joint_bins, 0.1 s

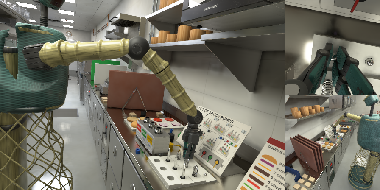R joints 106 21 3 63 -12 -42 -9, 888 -484 34, 0 0 -100, -3 -100 0, 11. Torso joints 833. Base. Camera 294 -1322 544, 31 93 -19, 95 -29 11

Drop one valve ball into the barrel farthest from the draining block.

136 125 126 137 128 129 132 1 128 128 128 128
